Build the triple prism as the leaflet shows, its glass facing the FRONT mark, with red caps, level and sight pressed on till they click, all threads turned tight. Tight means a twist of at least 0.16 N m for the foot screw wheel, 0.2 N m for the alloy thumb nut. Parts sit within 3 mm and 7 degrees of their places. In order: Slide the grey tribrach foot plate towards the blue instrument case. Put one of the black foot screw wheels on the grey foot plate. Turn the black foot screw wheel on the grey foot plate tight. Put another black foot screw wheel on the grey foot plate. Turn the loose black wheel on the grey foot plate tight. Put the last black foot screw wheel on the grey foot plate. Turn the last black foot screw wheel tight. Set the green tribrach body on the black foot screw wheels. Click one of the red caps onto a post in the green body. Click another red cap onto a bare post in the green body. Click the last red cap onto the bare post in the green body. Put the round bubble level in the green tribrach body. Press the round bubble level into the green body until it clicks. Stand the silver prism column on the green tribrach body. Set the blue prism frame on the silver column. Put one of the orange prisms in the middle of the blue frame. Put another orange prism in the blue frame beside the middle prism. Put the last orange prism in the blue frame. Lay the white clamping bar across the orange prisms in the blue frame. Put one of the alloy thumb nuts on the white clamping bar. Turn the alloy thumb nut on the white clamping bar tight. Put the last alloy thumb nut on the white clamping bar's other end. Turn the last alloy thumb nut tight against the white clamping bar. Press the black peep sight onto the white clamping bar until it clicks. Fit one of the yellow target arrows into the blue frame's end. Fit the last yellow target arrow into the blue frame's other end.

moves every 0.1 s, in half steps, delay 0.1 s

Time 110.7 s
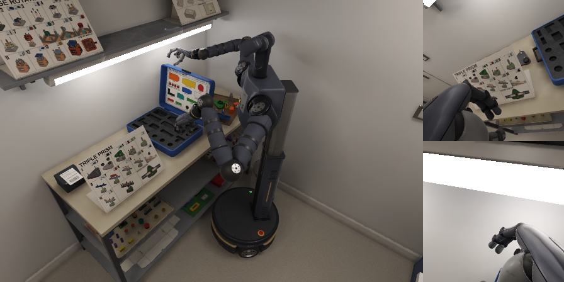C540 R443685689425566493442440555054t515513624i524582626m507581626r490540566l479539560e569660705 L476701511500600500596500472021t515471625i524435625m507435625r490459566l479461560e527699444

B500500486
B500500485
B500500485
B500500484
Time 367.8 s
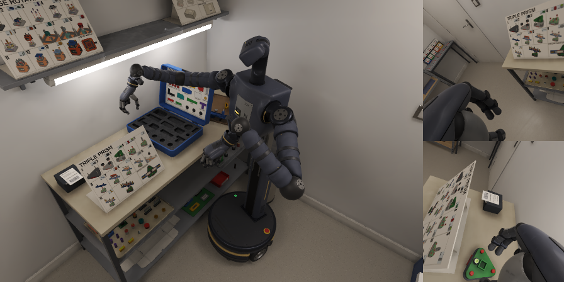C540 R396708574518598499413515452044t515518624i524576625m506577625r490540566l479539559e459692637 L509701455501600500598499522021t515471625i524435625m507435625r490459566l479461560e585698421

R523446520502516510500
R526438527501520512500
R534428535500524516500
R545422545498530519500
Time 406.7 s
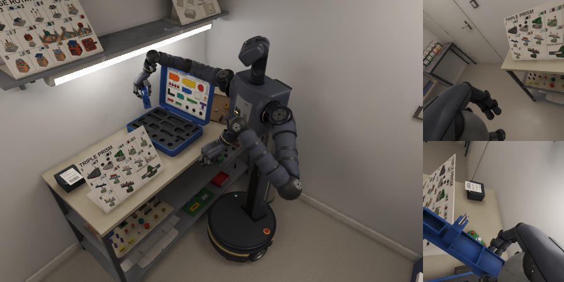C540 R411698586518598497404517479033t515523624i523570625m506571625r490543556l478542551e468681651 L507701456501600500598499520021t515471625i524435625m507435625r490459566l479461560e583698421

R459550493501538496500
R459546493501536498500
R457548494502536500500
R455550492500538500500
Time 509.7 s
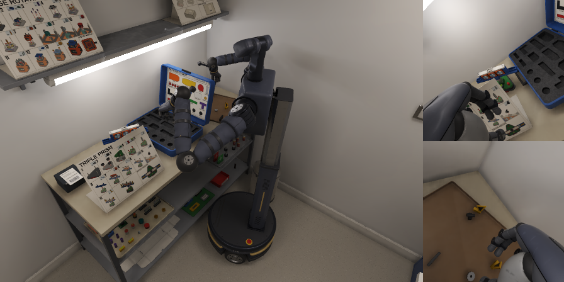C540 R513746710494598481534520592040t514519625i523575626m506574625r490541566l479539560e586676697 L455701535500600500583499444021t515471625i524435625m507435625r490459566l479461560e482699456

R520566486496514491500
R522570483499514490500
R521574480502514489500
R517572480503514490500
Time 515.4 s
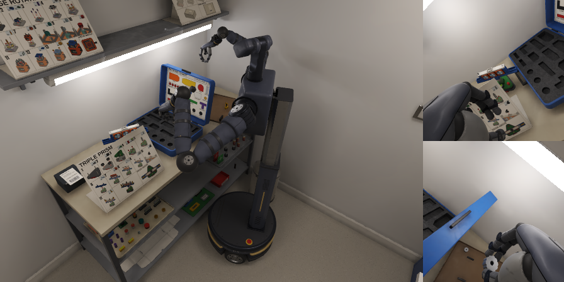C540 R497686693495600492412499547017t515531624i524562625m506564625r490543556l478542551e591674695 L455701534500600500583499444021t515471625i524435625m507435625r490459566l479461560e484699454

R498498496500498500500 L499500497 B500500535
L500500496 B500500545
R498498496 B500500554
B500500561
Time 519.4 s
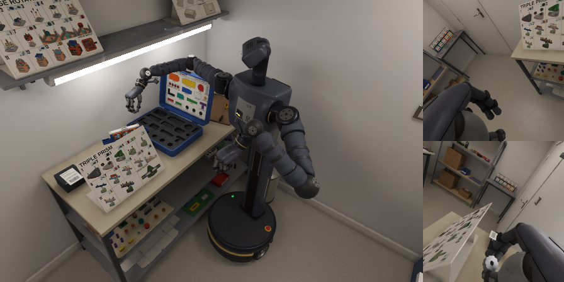C540 R397716576494595468445470422017t515531624i524562626m506564624r490543556l478542551e476676656 L521701449500600500594499533021t515471625i524435625m507435625r490459566l479461560e601699423

R479534514505480526500
R484532518507478527500
R490528521511474527500
R494526523513472525500
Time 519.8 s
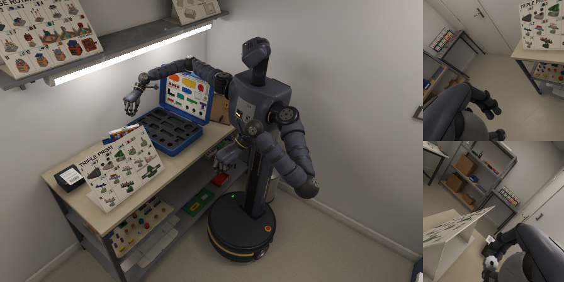C540 R392723580481593469465464414017t515531624i524562626m506564624r490543556l478542551e475676655 L521701449500600500594499533021t515471625i524435625m507435625r490459566l479461560e601699423

R500522522512472523500
R504520522512470521500
R506518519512470519500
R506518518512472515500t500518494m500492497
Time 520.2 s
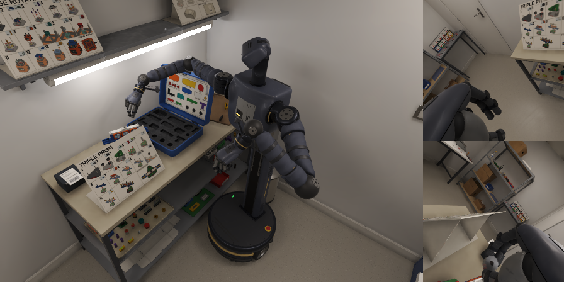C540 R392727584472592473487468406017t515531624i524562626m506564624r490543556l478542551e474676655 L521701449500600500594499533021t515471625i524435625m507435625r490459566l479461560e600699423

R506518516513468513500
R506518516513464511500
R505518514513464509500
R503516512515464505500
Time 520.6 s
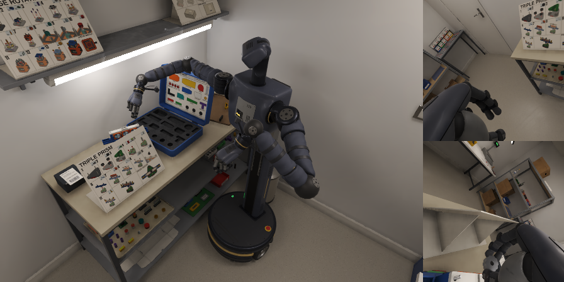C540 R393731588469591474516478404017t514531624i524562626m506564625r490543556l478542551e471676652 L521701449500600500594499533021t515471625i524435625m507435625r490459566l479461560e600699423

R501514508514466499500
R498512504512468497500
R498512502512470495500
R496512502513470491500
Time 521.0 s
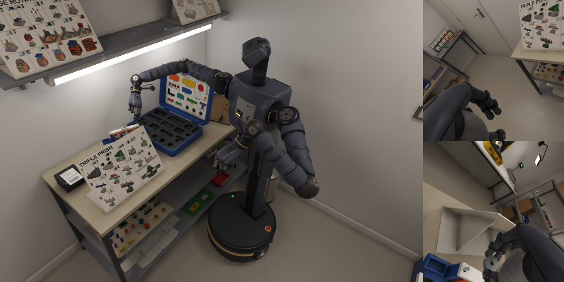C540 R393734590475593475537486408017t514531624i524562626m506564625r490543556l478542551e465677647 L521701449500600500594500533021t515471625i524435625m507435625r490459566l479461560e600699423

R496512500517472488500e454494444 Le500498500
R498514496519472488500
R497510494523472486500
R498514496526472483500
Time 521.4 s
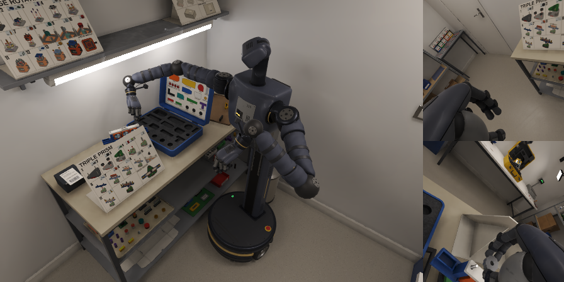C540 R393738590488598483557493419017t514531624i524562626m506564625r490543556l478542551e454676632 L521701449500600500594499533021t515471625i524435625m507435625r490459566l479461560e601699423

R498512496527476485500
R497508494525482487500
R500502496515490492500
Rt502518494i498489496
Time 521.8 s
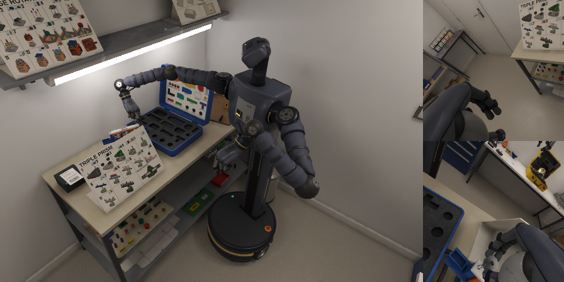C540 R393740590500600500570500428017t514531624i524562626m506564625r490543556l478542551e447677619 L521701448501600500594499533021t515471625i524435625m507435625r490459566l479461560e601699423

hold
R500500502
hold
hold
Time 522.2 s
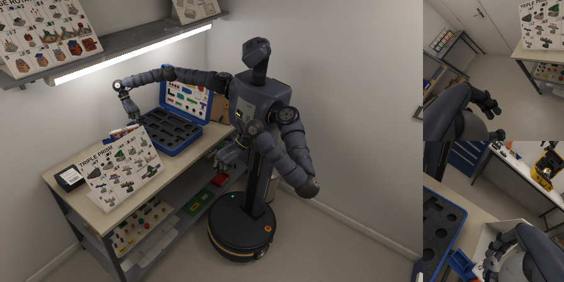C540 R393740590500600501570500428017t514531624i524562625m506564625r490543556l478542551e447677619 L521701449500600500594500533021t515471625i524435625m507435625r490459566l479461560e601699423

hold
hold
R502506502
R502514504498500498500
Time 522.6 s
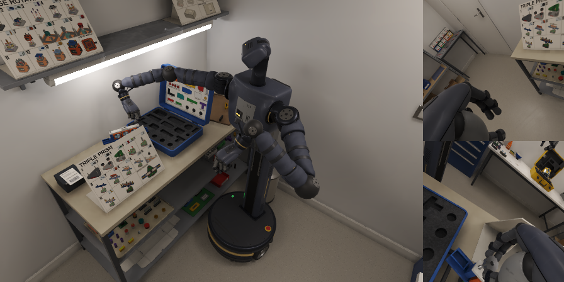C540 R393740590500600501570500428017t514531624i524562625m506564625r490543556l478542551e447677619 L521701448501600500594499533021t515471625i524435625m507435625r490459566l479461560e601699423

R502514502
R500512500
R500512500
R502512500
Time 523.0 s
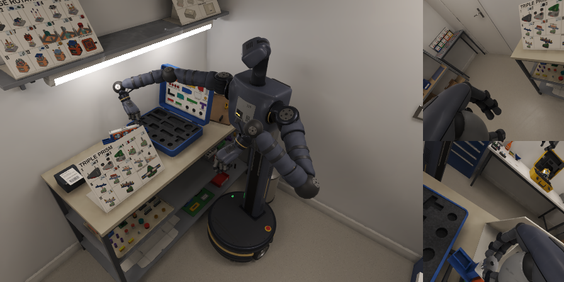C540 R393742590501600500570499428017t514531624i524562625m506564625r490543556l478542551e447678618 L521701449501600500594499533021t515471625i524435625m507435625r490459566l479461560e601699423

R502512500
R500510500
hold
R500502500t503518494
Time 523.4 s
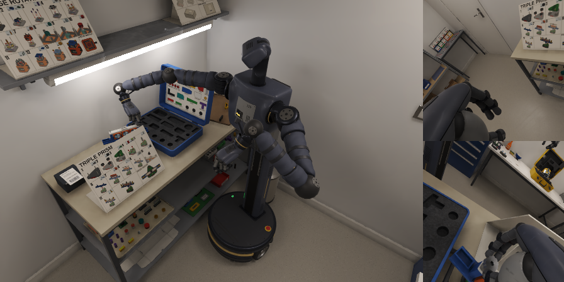C540 R393745590501600500570499428017t514531624i524562625m506564625r490543556l478542551e447679618 L521701449500600500594499533021t515471625i524435625m507435625r490459566l479461560e601699423

hold
hold
R500502500500532500500
R500502500500566500500e534480579
R500500502500590500500
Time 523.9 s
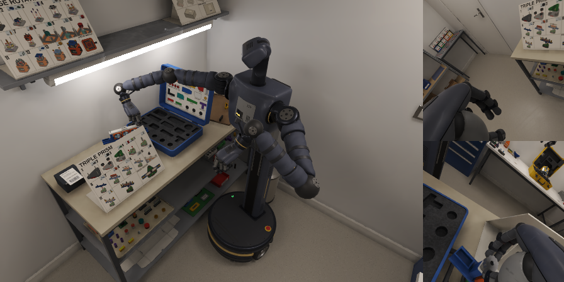C540 R393745590501600500564499423017t515531624i524562625m506564624r490543556l478542551e448679621 L521701448500600500594499533021t515471625i524435625m507435625r490459566l479461560e601699423

R500502502500604500500
R500502502498608502500
R500500500498604502500
R502500498498592500500
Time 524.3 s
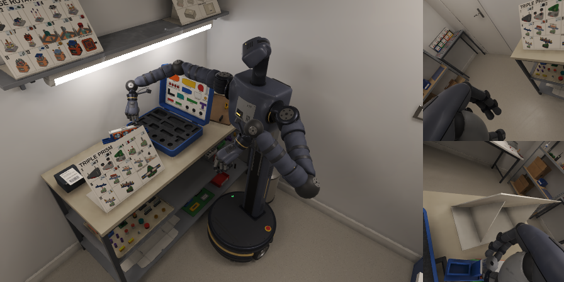C540 R394745590501600500488500401017t515531624i524562625m506564624r490543556l478542551e464676646 L521701449500600500594499533021t515471625i524435625m507435625r490459566l479461560e601698423

R500500496498580502500
R500500498498570502500
R500500498498564500500
R500500498498560500500
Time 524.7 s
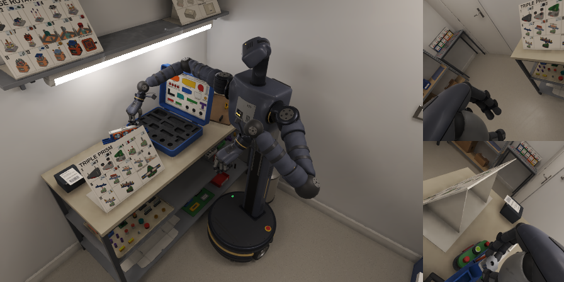C540 R394745590499600499436499423017t515531624i524562625m506564624r490543556l478542551e472677653 L521701448501600500594499533021t515471625i524435625m507435625r490459566l479461560e601698423

R500500498500560500500
R500502500500562500500
R500502500500564500500
R500500500500572500500
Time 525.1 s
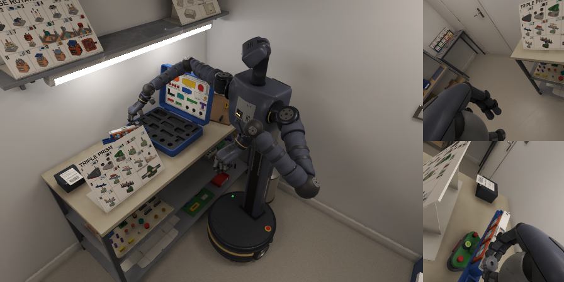C540 R394745589499600499412499453017t515531624i524562625m506564624r490543556l478542551e473677654 L521701449501600500594499533021t515471625i524435625m507435625r490459566l479461560e601698423

R498500498500584500500
R496500498500596500500
R496500498500604500500
R498500498502610500500e432492426 Le498500500
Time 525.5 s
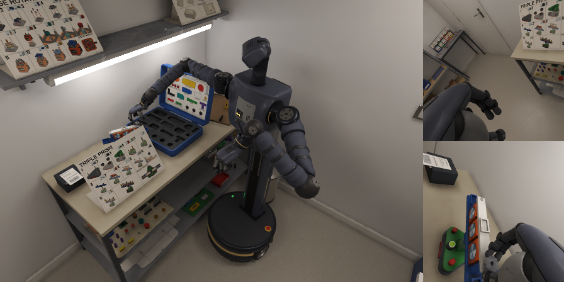C540 R394745589498600499402499521017t515531624i524562625m506564624r490543556l478542551e464677646 L521701449500600500594500533021t515471625i524435625m507435625r490459566l479461560e601698423

R498500498502612500500
R496498498502612500500
R498502500502612498500
R500500500500600498500e456500420
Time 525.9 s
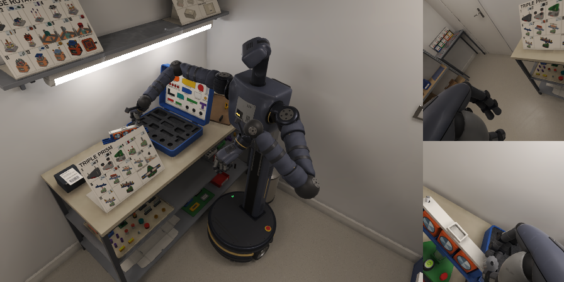C540 R393745589498600500440498580017t514531624i524562625m506564625r490543556l478542551e454676633 L521701448501600500594499533021t515471625i524435625m507435625r490459566l479461560e601699423

R500502500500584498500t503515495i498492497m500494498
R500500500500556498500t501506498i499497499m500498499
R500500500500530498500t500499500i500501500m500501500
R500500500500512500500t500498500i500502500m500502500
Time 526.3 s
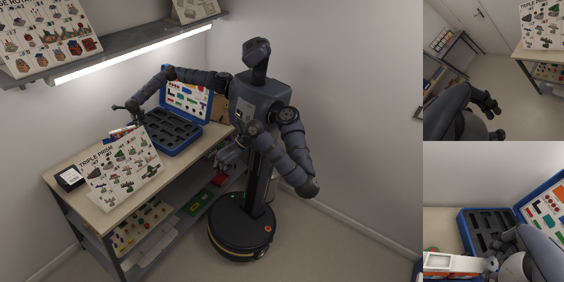C540 R393745589499600501496499600018t514530624i524562625m506564625r490543556l478542551e447676620 L521701448500600500594499533021t515471625i524435625m507435625r490459566l479461560e601698423

Rt500497500i500503500m500503500
Rt501496500i500504500m500504500
Rt501494500i500507500m500506500r500499502l500499501
Rm500503500r500498506l501498505
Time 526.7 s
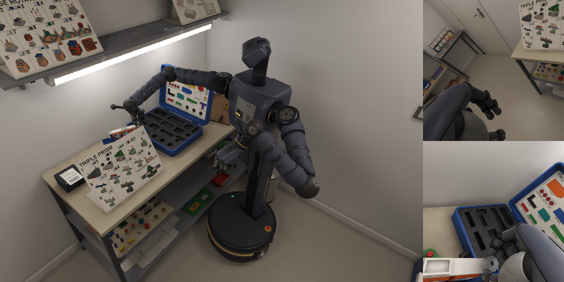C540 R393745589499600501501499600025t514527624i524566625m506568625r490543556l478542551e447677618 L521701449500600500594499533021t515471625i524435625m507435625r490459566l479461560e601698423

R500500500500498500500r500499504l500498504
R500500502500474500500t500499500i500501500r500499507l501498506
R500500502500442500500
R502498502500416500500r500499505l501500504
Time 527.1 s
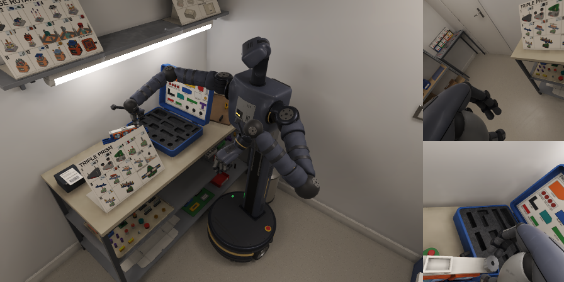C540 R393745589499600501488499599034t515522624i524571625m506571625r490541562l478539557e449676623 L521701448501600500594499533021t515471625i524435625m507435625r490459566l479461560e601698423

R504498502500398500500r500500502l500500502
R504500502500390500500l500500501
R502500500500388500500
R502500500500388500500
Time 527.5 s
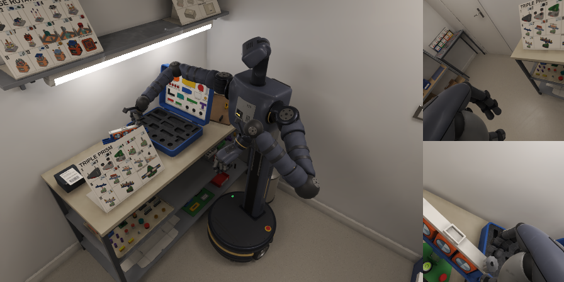C540 R393745589499600500423499564034t515522624i524571625m506571625r490540566l478539559e459676640 L521701449500600500594499533021t515471625i524435625m507435625r490459566l479461560e601698423

R502500500500388500500
R500498502500398500500
R500498502498408500500
R500498502498420498500
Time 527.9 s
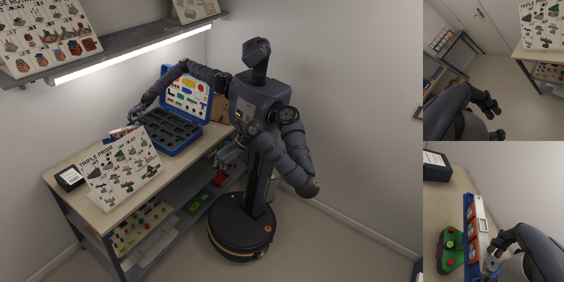C540 R394745589499600501400499491034t515522624i524571625m506571625r490540566l478539559e470677652 L521701449500600500594499533021t515471625i524435625m507435625r490459566l479461560e601698423

R498500502498428500500
R496500502498434500500
R498498502498440500500
R500498500500442500500
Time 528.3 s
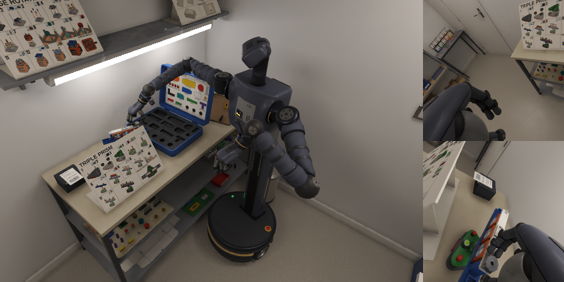C540 R394745589500600500418500442034t515522624i524571625m506571625r490540566l478539559e472676653 L521701449500600500594499533021t515471625i524435625m507435625r490459566l479461560e601698423

R500500500500440500500
R498500500500434500500
R498500502500426500500
R498500500500416500500
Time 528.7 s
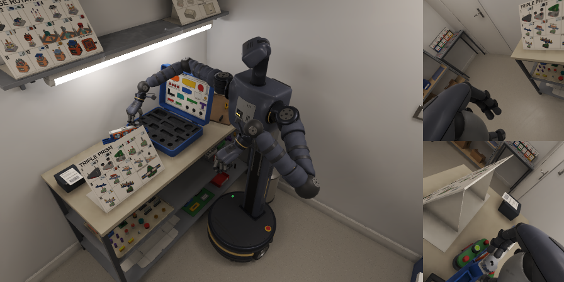C540 R394745590500600500447500415034t515522624i524571625m506571625r490540566l478539559e469677651 L521701449500600500594500533021t515471625i524435625m507435625r490459566l479461560e601698423

R500500500500404500500t500501500i500499500e441494438 Le498500500
R498498498500396500500t500510500i500496500m500491500
R494494499500390502500t500507500i500496500
R500502498502398500500t500504500i500496500m500496500r500500501
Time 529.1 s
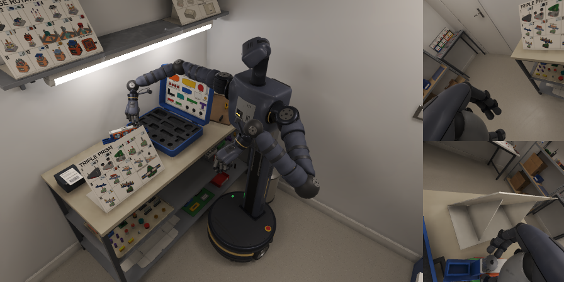C540 R393745590500600500512500401030t515524624i524570625m506569625r490540566l478539559e458676638 L521701449500600500594500533021t515471625i524435625m507435625r490459566l479461560e601699423

R500500498502412500500t500503500i500495500m500501500
R502500500502442498500t500499500
R502502502502476498500i500499500m501500500
R502502504502516500500t501507498i499497499m500496499r500500499l500500499
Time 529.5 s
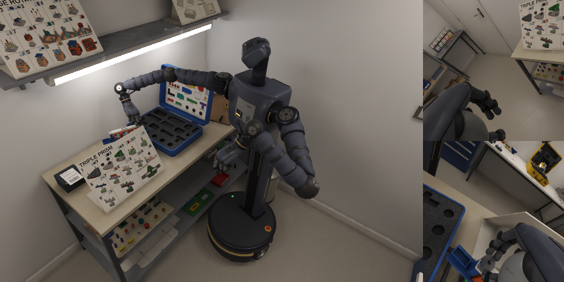C540 R393745589500600499568500426022t515529624i524566626m506565625r490540566l478539559e447679619 L521701448501600500594499533021t515471625i524435625m507435625r490459566l479461560e601699423

R502502504502552500500t501514496i499495498m500493498r500500497l501500497e526484562
R503500506500582500500t501510498i499496499m500496499
R502500504500600500500t502510497i499494498m500496498r500500497
R504500502500606502500t503511497i499493498m500495498r500500497l501501497
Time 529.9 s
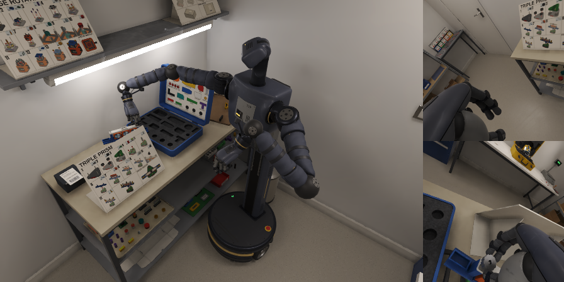C540 R393745590500600501533500405018t514531624i524565625m506563625r490540564l479539557e455677635 L521701448501600500594499533021t515471625i524435625m507435625r490459566l479461560e601699423

R504498500500606502500t503513496i499492498m499494498
R502498498498598502500t503515496i499492498m499493498r500500497
R502498496496586502500r500500497l500500498
R502498498498574502500t504517495i499491497m500493497l500500498
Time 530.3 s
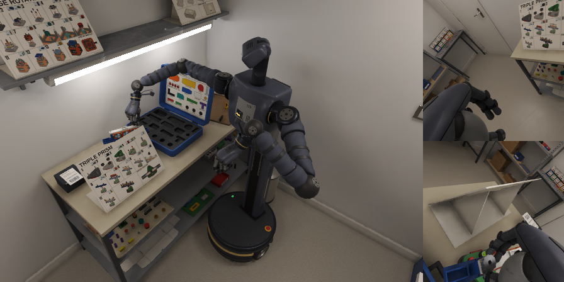C540 R393745590500600501461501408017t514531624i524565625m506562624r490540560l479540554e468677650 L521701449501600500594499533021t515471625i524435625m507435625r490459566l479461560e601699423

R502498498498566502500r500501497l500500498
R502498498498562502500
R502498498500562500500
R502500498500562500500r499501499l500501499
